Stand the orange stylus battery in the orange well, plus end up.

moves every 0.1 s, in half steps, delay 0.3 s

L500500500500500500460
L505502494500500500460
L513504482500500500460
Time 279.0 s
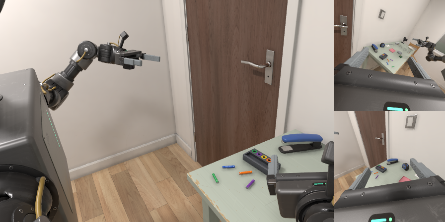C527 R558578340536515592592478467110e514611237 L482570489585508447449483416110e376595493

L524510465502498501460
L533516453502498504460
L543526440504494511460
L553534430506490515469
L557542421510488517500
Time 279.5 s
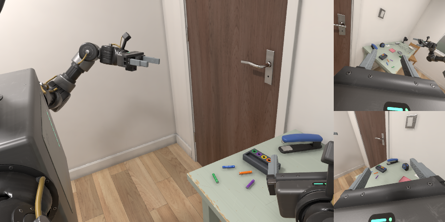C527 R558578340536515592592478467110e514611237 L485572484585509448450483415060e378597492

L559544419511488518500e553512503
L560548420510486520500e568510503
L559550422510486520500e579508502
L558554423510486520500e590508497
L558556423512486521500e603510493
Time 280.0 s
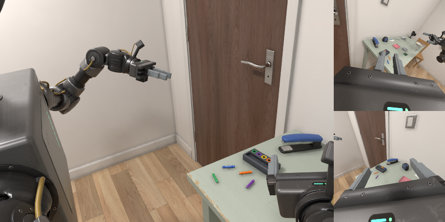C527 R558578340536515592592478467110e514611237 L499581466587523456459482410022e387601492

L559558425512486521500
L558558426510486520500e608494486
L557562425510486520500e601478489
L554564428512486521500e602458492
L555566431512486521500e606450485
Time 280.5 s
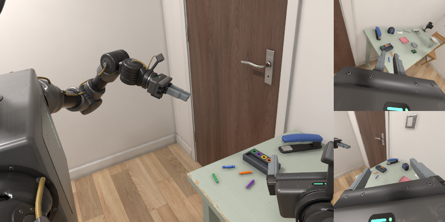C527 R558578340536515592592478467110e514611237 L514595447585542469473484405022e410603491

L554568435512484521500e610448478
L553574437512484521500e614444466
L552574441512484521500e614444456
L551576446513484522500e616440442
L547576451513484522500e611434436
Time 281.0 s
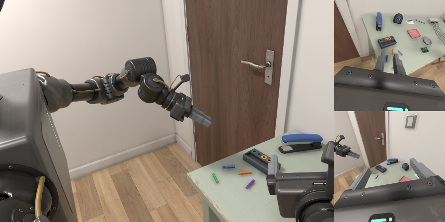C527 R558578340536515592592478467110e513611237 L528612429579559484488490401022e437595487

L543574460510486520500e589456435
L538570469508488513500e562494441
L530562477504492508500
L525556484
L519544492500500503500
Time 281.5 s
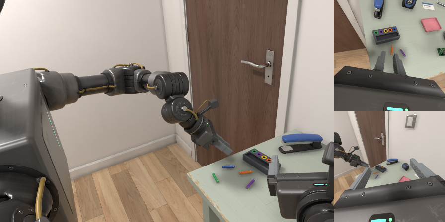C527 R559578339536515592592478467110e514611237 L540629418570572499501498400022e463581474

L511534496
L507518498
hold
hold
L500502500
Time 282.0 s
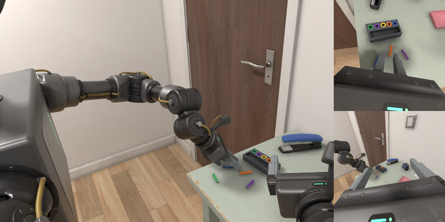C527 R559578340536515592592478467110e514611237 L546642414566575503505500400022e468587467

L502508497
L506514495
L509520494
L512522497
L511522498
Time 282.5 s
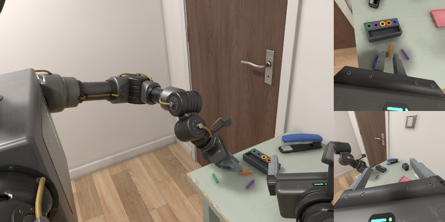C527 R558578340536515592592478467110e514611237 L546643414567575503505500400022e468588466

L510518500
L508512499
L507508500
hold
hold
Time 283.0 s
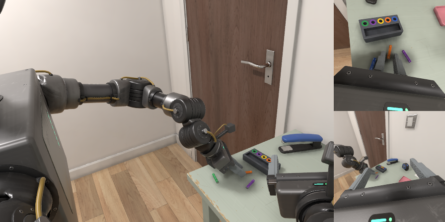C527 R558578340536515592592478467110e514611237 L549648413566575503505500400022e468591465

hold
L500500500500500500478
hold
hold
hold
hold
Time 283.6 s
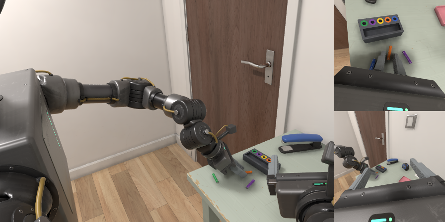C527 R558578340536515592592478467110e514611237 L550649413567575503505500400018e468592464

hold
L500492500
L500478500
L503462500494496498500
L506450499483486500500
L508450499467474500500
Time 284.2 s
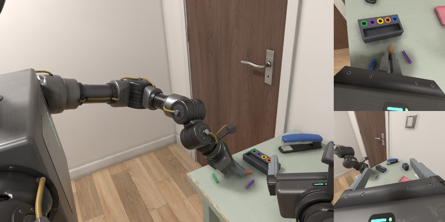C527 R558578340536515592592478467110e514611237 L550649413567575503505500400007e468591464

L510454497454464501500
L512462497446458502500
L514466498442456504500
L517468498441454505500
L517470498442454507500
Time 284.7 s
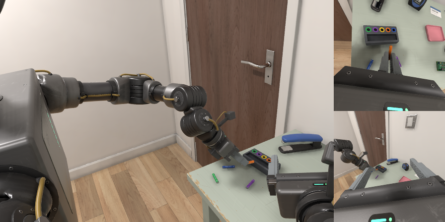C527 R558578340536515592592478467110e514611237 L552638413567574498520480404007e469589465

L518472499444454508500
L522476501443456509500
L522478504442456511500
L524480505440456513500
L522484507444456515500
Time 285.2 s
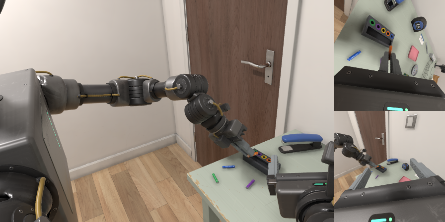C527 R558578340536515592592478467110e514611237 L556630412566574487554441440007e468591465

L524488508442456517500
L524490508444456518500
L524494511444456521500
L523496512444456521500
L523500512445456523500
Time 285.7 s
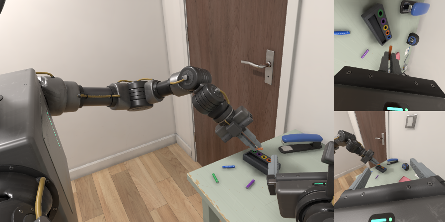C527 R558578340536515592592478467110e514611237 L561626414565572475574433498007e468594463

L522504514445458523500
L521508516446460525500
L518512513452462524500
L518516513456466525500
L514522511466474519500
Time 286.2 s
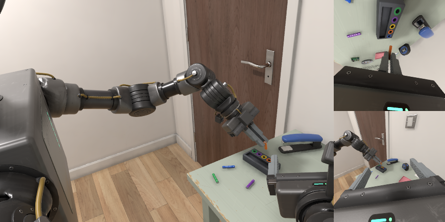C527 R558578340536515592592478467110e514611237 L568625417563570465574461555007e469597459

L513532510476482512500
L510538507487490508500
L505534504
L502522501
hold
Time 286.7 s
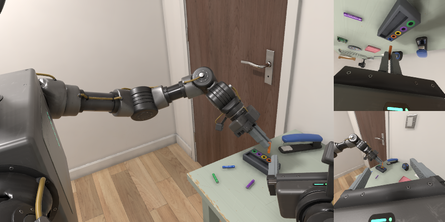C527 R559578340536515592592478467110e514611237 L572630420561567457560497580007e471599455

L500502500
hold
hold
L500502500
L502504501
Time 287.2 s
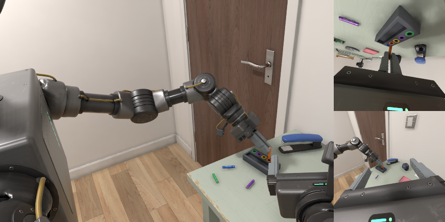C527 R558578340536515592592478467110e514611237 L572635420560567456559500581007e471600454

L502506501
L502508501
L500508500
L498508499
L498506499
L500506500
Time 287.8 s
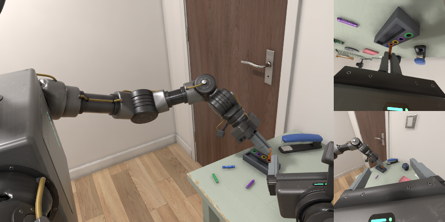C527 R558578340536515592592478467110e514611237 L573636421560567456559500581007e471600454

L500508500
L500510500
L500512500
L500512500
L500512500
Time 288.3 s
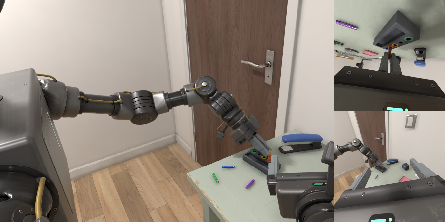C527 R558578340536515592592478467110e514611237 L573638420560567456559500581007e471601454

L499512502
L499510502
L500510500
L500506500
hold
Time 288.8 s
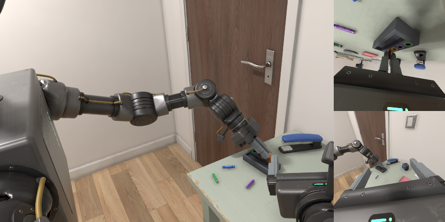C527 R558578340536515592592478467110e514611237 L573641420560567456559500581007e470602453

hold
R500500500 L500502500500498500519
hold
hold
L500500500
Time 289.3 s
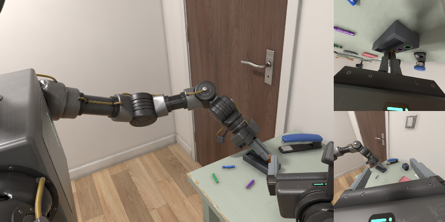C527 R558578340536515592592478467110e514611237 L573642420560567456559500581007e470603453

L496496502
L491488506
L486476512
L482466514
L476456519
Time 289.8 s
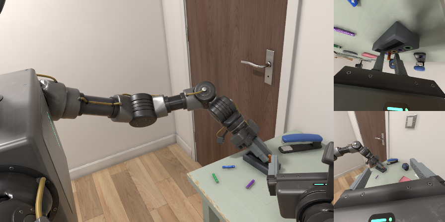C527 R558578339536515592592478467110e514611237 L573643420561567457558500581026e470604453

L469448522
L465438526
L463432529e483468545
L464432528e481458551
L466442522e484456548
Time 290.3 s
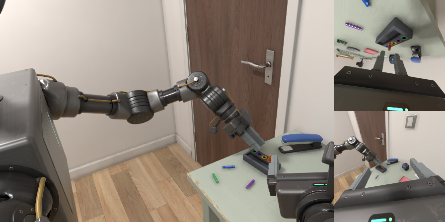C527 R558578339536515592592478467110e514611237 L567634424561567457558499581026e466603459

L474454518e487462538
L480466513e490472527
L490480507e495480516
hold
hold
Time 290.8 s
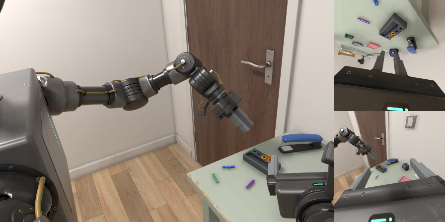C527 R558578340536515592592478467110e513611237 L559619431561567457558499581026e462594470

hold
L498500499
hold
hold
hold
hold
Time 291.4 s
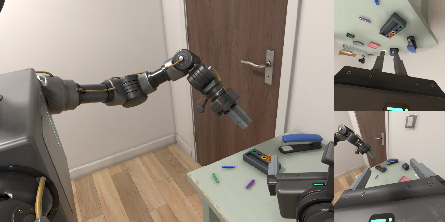C527 R558578340536515592592478467110e514611237 L558616431561567457558500581026e461592472

hold
hold
hold
hold
hold
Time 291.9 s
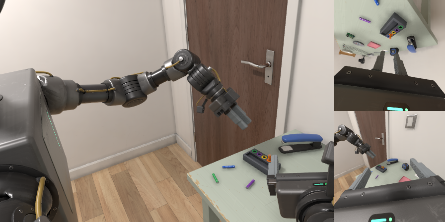C527 R558578340536515592592478467110e514611237 L558616431561567457558500581026e461592472

hold
hold
hold
hold
hold
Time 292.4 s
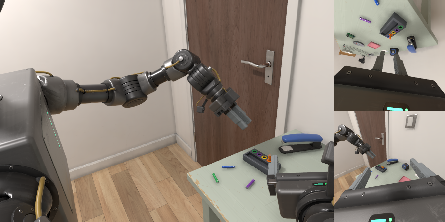C527 R558578340536515592592478467110e514611237 L558616431561567457558500581026e461592472

done
